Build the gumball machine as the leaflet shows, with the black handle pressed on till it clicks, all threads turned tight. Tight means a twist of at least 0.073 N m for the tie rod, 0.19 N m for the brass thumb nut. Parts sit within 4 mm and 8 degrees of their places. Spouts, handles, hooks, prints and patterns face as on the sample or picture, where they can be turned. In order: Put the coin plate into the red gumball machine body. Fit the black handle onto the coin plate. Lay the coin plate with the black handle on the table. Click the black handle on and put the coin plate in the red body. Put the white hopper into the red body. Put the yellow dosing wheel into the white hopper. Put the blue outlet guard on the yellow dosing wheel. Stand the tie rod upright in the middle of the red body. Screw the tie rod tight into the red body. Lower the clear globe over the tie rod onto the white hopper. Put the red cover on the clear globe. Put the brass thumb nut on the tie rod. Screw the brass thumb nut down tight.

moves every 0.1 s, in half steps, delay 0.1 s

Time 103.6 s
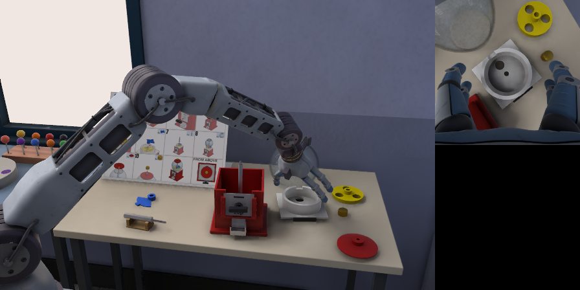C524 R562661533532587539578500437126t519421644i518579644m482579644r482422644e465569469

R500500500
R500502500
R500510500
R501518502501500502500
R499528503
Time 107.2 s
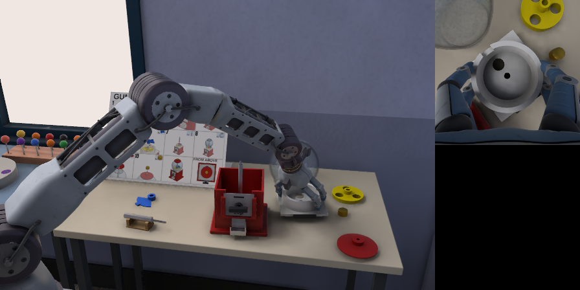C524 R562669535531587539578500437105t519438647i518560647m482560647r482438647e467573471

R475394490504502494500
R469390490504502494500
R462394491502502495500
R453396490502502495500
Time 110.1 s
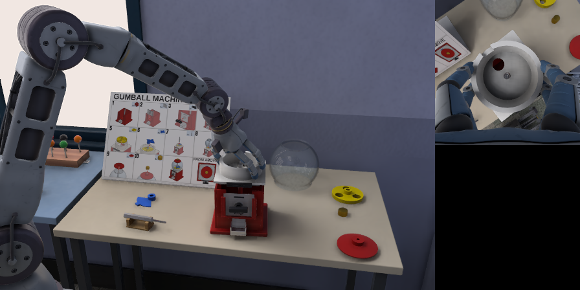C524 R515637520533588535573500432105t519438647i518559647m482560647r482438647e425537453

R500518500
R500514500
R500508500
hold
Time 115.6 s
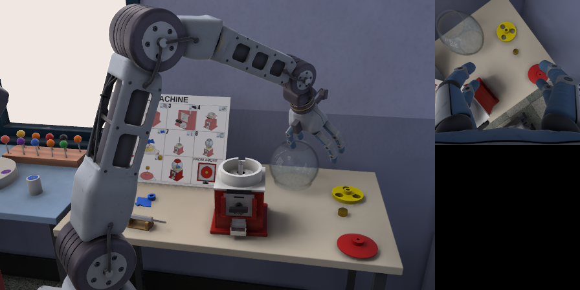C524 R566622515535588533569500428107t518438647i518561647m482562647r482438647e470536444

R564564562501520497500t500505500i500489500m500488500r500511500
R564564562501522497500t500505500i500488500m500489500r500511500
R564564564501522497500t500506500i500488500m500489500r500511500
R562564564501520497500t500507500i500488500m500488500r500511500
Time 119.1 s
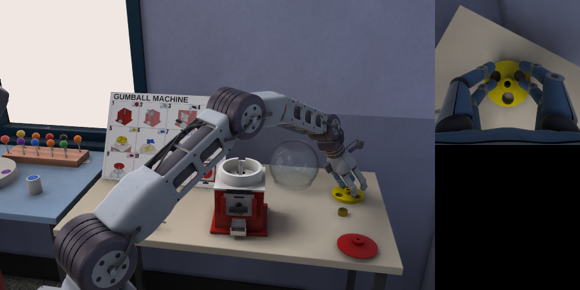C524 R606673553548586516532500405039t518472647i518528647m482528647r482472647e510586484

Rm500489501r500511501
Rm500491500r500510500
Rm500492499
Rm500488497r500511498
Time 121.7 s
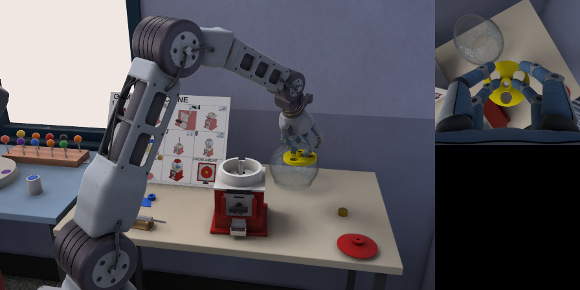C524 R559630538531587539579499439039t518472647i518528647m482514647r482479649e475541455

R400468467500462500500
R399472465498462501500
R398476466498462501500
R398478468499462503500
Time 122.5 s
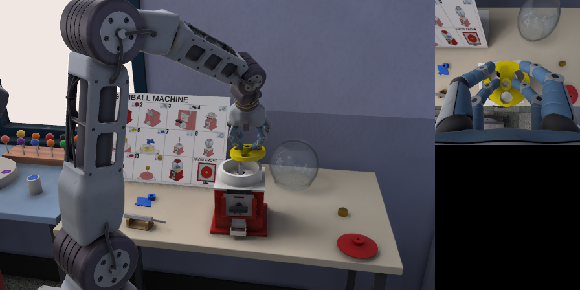C524 R517620524507587548599499488039t518472647i518528647m482514647r482479649e450530433

R495516498500498500500
R499506498500498500500
hold
hold
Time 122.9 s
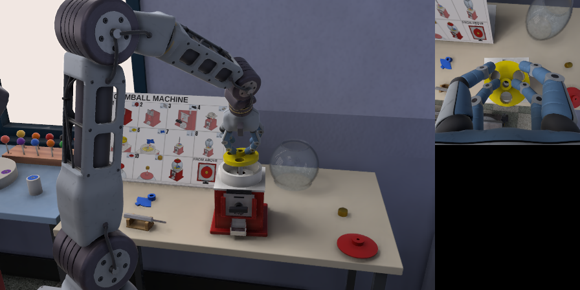C524 R516623524505587548600499490039t518472647i518528647m482514647r482479649e450530433

R503504501501500504500
R504510500503498507500
R504520500503496509500
R504528500505496509500
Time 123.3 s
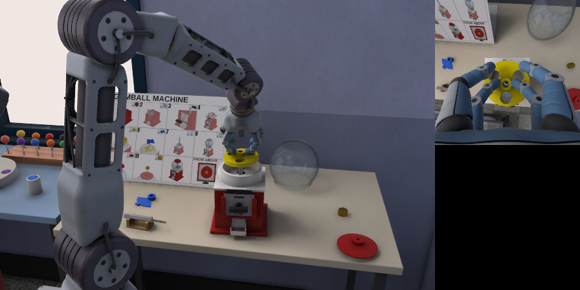C524 R516624524503587549600502491039t518472647i518528647m482514647r482479649e451530434

R503538501
R500540500501500502500
R499538498
R499532498
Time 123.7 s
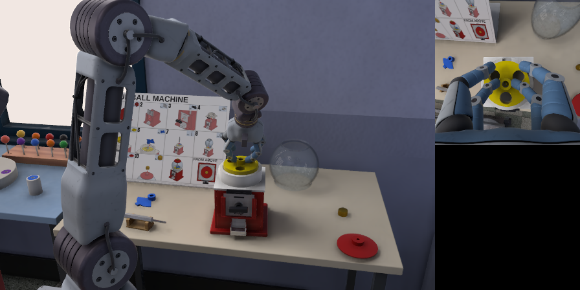C524 R516630524498586551600506493039t518472647i518528647m482513647r482479649e455531437

R500524500
R500518500
R500510500
hold
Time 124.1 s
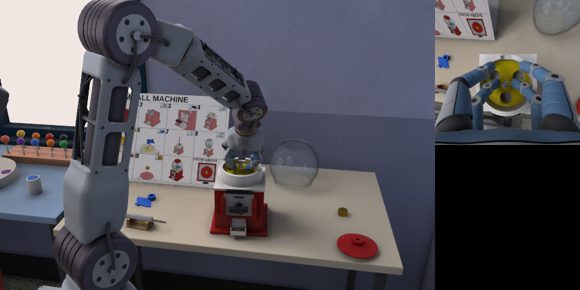C524 R516636524498586551600506493039t518472647i518528647m482513647r482479649e458532439

R500500500
hold
Rm500500499r500511497
Rm500500499r500504499
R500498500m500499500r500499500
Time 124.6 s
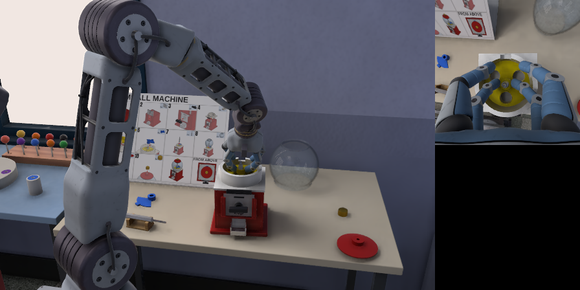C524 R516636524498586551600506493039t518472647i518528647m482515647r482479649e458532439

Rt500499500i500501500m500499500
Rt500498500i500502500m500499500r500499500
Rm500500499r500499500
Rt500500499i500501500
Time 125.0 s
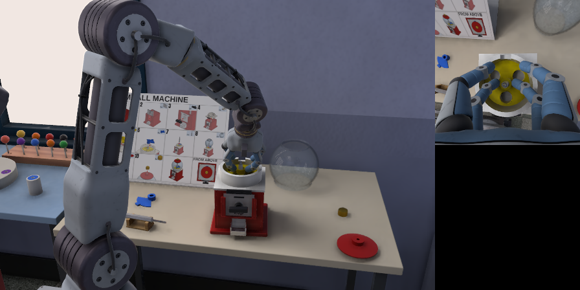C524 R516636524499586551600506493042t518471647i518529647m482515648r482477649e458532439

Rt500502500i500499500
Ri500497500
R500498500t500500501i500499500m500502500r500498499
R501488497t500497500i500502500m500506500r500496499
R500472496t500498500i500502500m500508500r500495498
R499450492500498500500i500501500m500510500r500494499
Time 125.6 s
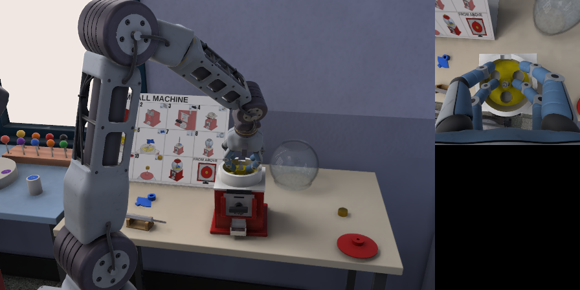C524 R516635524498586551600506493041t518471647i518528647m482517647r482475649e457532438

R493436492499494498500t500501500m500509500r500497499
R475450503499480496500
R457480516498464494500r500500499
R442508528498450494500
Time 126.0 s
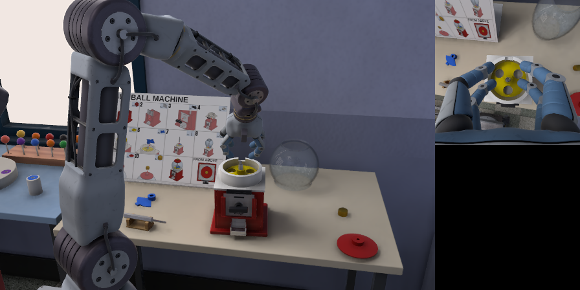C524 R514625523497586550600505499042t518471647i518529647m482528647r482471647e453530434

R434518535497444493500
R429526539495440493500
R425528539495438493500
R425532539497438493500
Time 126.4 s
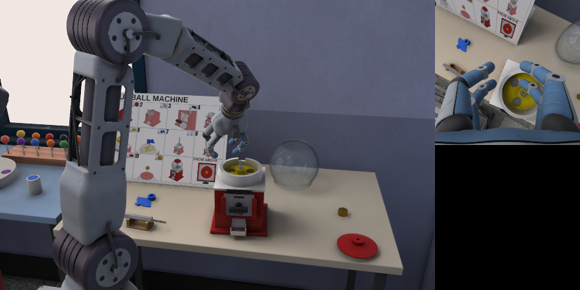C524 R501628529483588544594500535042t518471647i518529647m482529647r482471647e454531439

R427532538497438493500
R426536536497438493500
R423540535497438493500
R423542533497438493500
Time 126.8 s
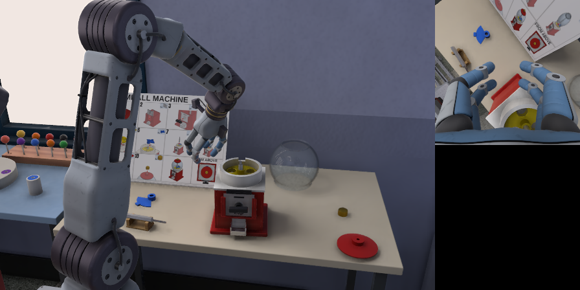C524 R483636537471591530565496576042t518471647i518529647m482529647r482471647e456534450

R423546533495438491500
R422550531495438491500
R421552529497438493500
R421556527497438493500
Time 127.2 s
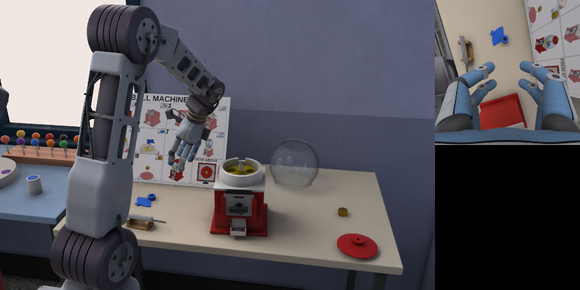C524 R467645543467594513526496596042t518471647i518529647m482529647r482471647e455538463

R421556529497438493500
R423556529497442493500
R428552525497446493500
R441550518498454494500
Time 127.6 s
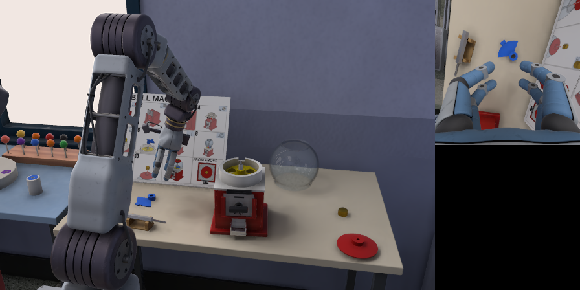C524 R453655548469595499489498599042t518471647i518529647m482529647r482471647e452543473

R454548515499464496500
R474542510499480498500
R489534504
R498518501
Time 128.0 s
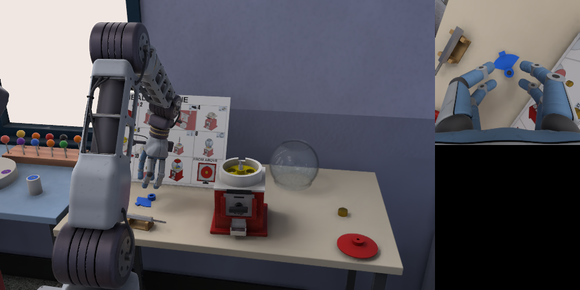C524 R443665550474596490463500593042t518471647i518529647m482529647r482471647e448548482

R500508500500500500500
hold
hold
R497510499
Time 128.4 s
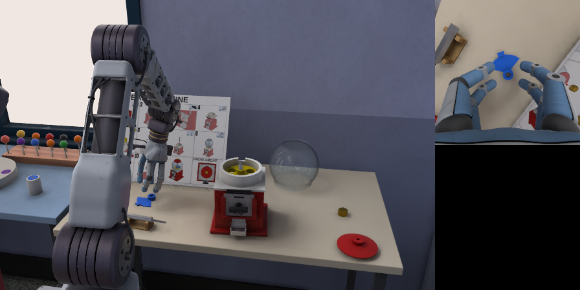C524 R443668551474596490463500593042t518471647i518529647m482529647r482471647e448549484

R496524500
R493538498
R493540498
R493538498
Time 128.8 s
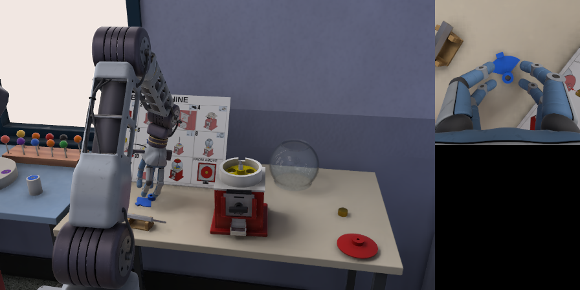C524 R442674550474596490463500593042t518471647i518529647m482529647r482471647e448551487

R496528500
R497516499
hold
hold
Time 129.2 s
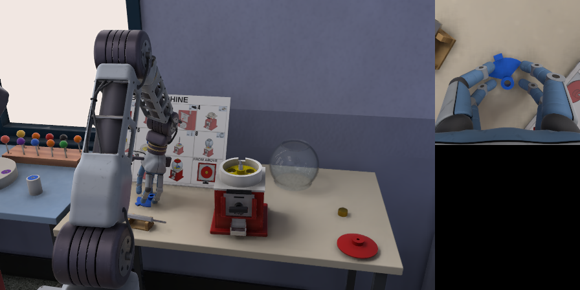C524 R441678550474596490463500593042t518471647i518529647m482529647r482471647e448553489

R500500500
R497498499
Rm500501500
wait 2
Rm500490500r500510500
Rm500491502r500509502
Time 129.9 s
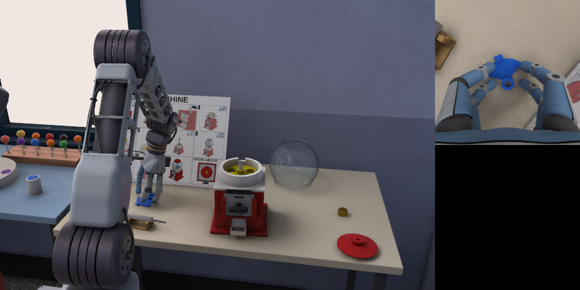C524 R441677550474596490463500593042t518471647i518529647m482529647r482471647e448552488

Rm500490502r500509502
Rm500489500r500511500
Rm500488499r500512498
Rm500487498r500514497
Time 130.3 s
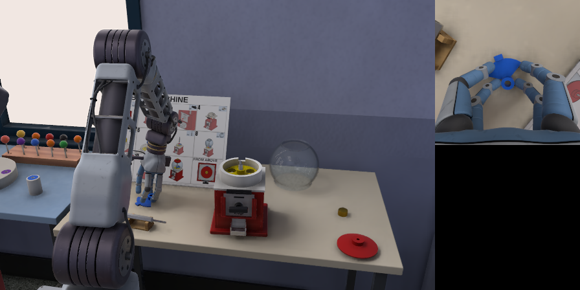C524 R441677550474596490463500593042t518471647i518529647m482519649r482481648e448552488

Rm500486497r500515496
R500502500
hold
hold
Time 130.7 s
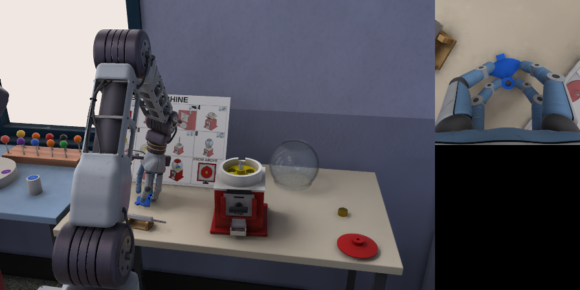C524 R441677550474596490463500593042t518471647i518529647m482519649r482483649e448552488

R502490499
R504476499498502501500
R513458495500512500500
R525446493500522500500
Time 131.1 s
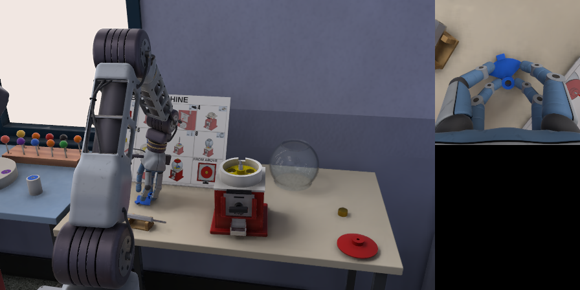C524 R441674550474596490464500593042t518471647i518529647m482519650r482483649e448550485

R543436488500536500500m499486496r501513496
R555436486500546500500
R563432481500554500500
R567430479499558498500
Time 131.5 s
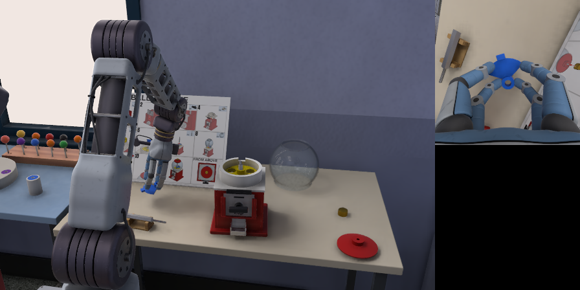C524 R449663548473596496485500599042t518471647i518529647m482519650r482482649e451545477

R570430480499560498500
R569432479500560500500
R569434479500560500500
R569436479500560500500
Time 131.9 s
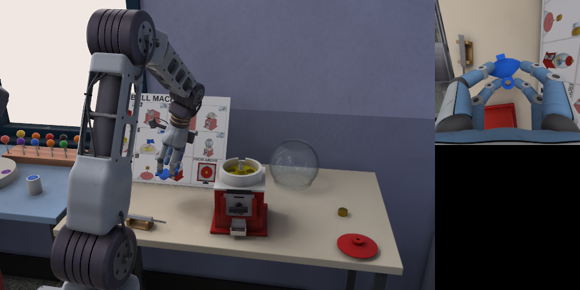C524 R463649545474596508527500596042t518471647i518529647m482518650r482482649e453538464

R569444479499562498500
R568448477499562498500
R567454475499560498500
R567458475500560500500
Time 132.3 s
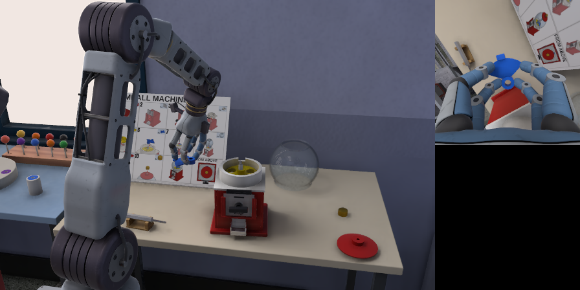C524 R479635540480596519569500572042t518471647i518529647m482518650r482482649e453534451

R565464474500560500500
R565468474499560498500
R564474472499560498500
R564480472499560498500
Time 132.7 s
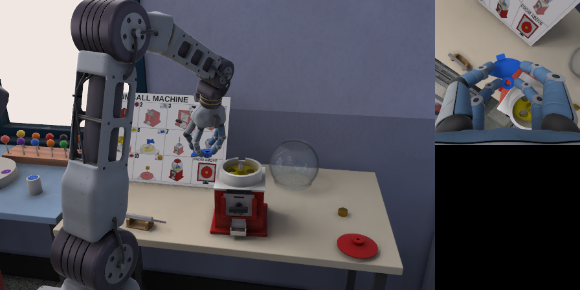C524 R493628535490596525593500538042t518471647i518529647m482518650r482482649e453532444

R565482469501560497500
R564482472499560498500
R560482473499558498500
R555486475499554498500
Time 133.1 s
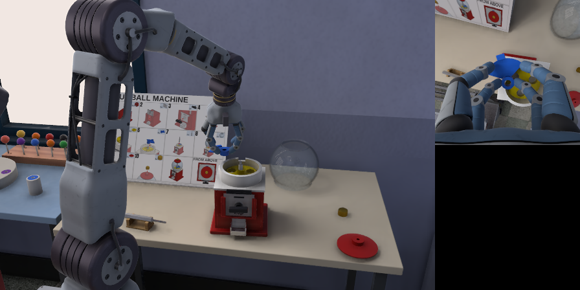C524 R505625529500596527600499501042t518471647i518529647m482518650r482482649e452531441

R545490479502544499500
R537498484500534500500
R522510490500520500500
R509522497499510498500
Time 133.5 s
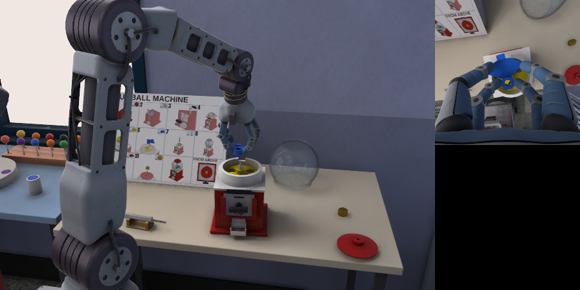C524 R515623525509596526595499469042t518471647i518529647m482518650r482482649e453531439

R504518499
R500508500
hold
hold
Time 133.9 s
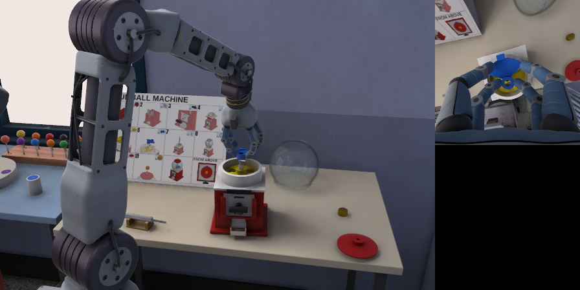C524 R516626524511596525594498465042t518471647i518529647m482518650r482482649e454531440

hold
hold
hold
R498500501
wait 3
R501506497503500501500
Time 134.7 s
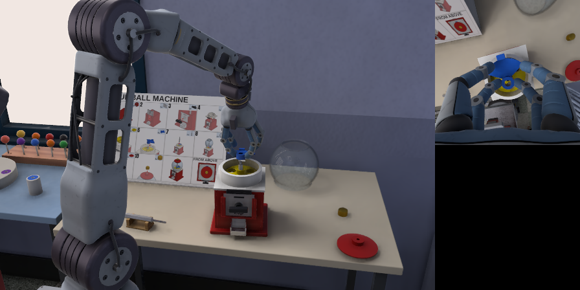C524 R516626525511596525594498465042t518471647i518529647m482518650r482482649e454531440

R500512496506502500500
R500520496
R499526498504500499500
R500528500
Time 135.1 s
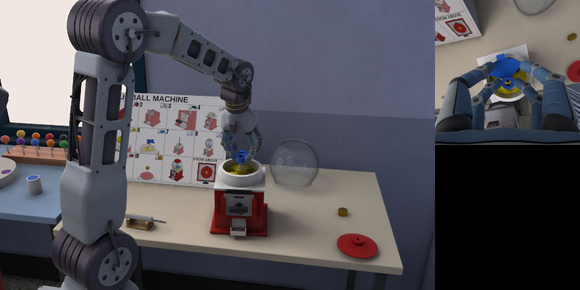C524 R516630524511595528594499465042t518471647i518529647m482518650r482482649e454531440

R500522500
R500518500
R500514500
R500508500
